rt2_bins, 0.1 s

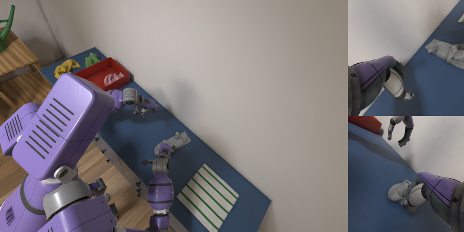R 501 -32 20, 12 10 -99, 76 62 16, 1, tips 15 36 126, 21 52 126, 2 53 125, -13 48 122. L 544 200 103, 0 0 -100, -98 17 0, 46, tips 15 -17 124, 21 -77 125, 4 -77 125, -13 -78 122. Base. Camera 218 -275 1000, 42 36 -83, 81 -57 16

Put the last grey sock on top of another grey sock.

0 128 128 129 128 128 127 255 128 128 128 128 128 128 128 129 128 128 128 128 128 128 128 128 128 128 133 128 128 128 128 128 128 128 128 128 128 128 128 128 128 128
